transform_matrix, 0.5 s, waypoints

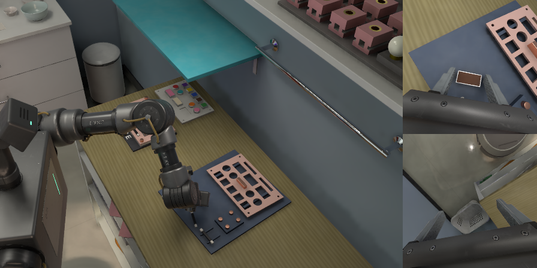R 417 -451 257, 0 0 -100, 0 100 0, 110. L 542 171 31, 18 55 -81, 95 -31 0, 62. Base. Camera 421 -803 1289, 10 71 -69, 99 -14 0
right matrix: -1.000 0.001 0.000 0.417 0.001 1.000 0.000 -0.451 0.000 0.000 -1.000 0.257; gripper: 0.110
left matrix: 0.248 0.952 0.179 0.542 0.774 -0.305 0.554 0.171 0.582 0.001 -0.813 0.031; gripper: 0.062
base: 0.000 0.000 0.000

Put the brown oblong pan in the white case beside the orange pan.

right matrix: -1.000 0.000 0.000 0.416 0.000 1.000 0.000 -0.451 0.000 0.000 -1.000 0.257
left matrix: 0.255 0.949 0.185 0.542 0.771 -0.316 0.553 0.171 0.583 0.002 -0.812 0.030; gripper: 0.056
base: 0.000 0.000 0.001
